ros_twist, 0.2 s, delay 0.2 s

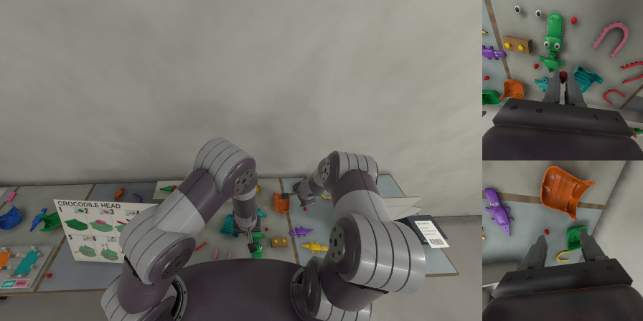R 449 -290 128, 34 -9 -94, 89 35 29, 63. L 293 -42 142, 8 -7 -99, 3 100 -7, 15. Base. Head -2 49. Camera 21 -6 897, 65 -2 -76, -4 -100 0

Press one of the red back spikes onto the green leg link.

right_twist: {linear: {x: -0.002, y: 0.002, z: 0.002}, angular: {x: 0.00, y: 0.00, z: 0.00}}
right_gripper: {position: 0.063}
left_twist: {linear: {x: 0.001, y: -0.052, z: -0.122}, angular: {x: 0.09, y: -0.49, z: 0.00}}
left_gripper: {position: 0.000}
cmd_vel: {linear: {x: 0.000, y: 0.000}, angular: {z: 0.00}}
head: {pan: 0.00, tilt: 0.00}
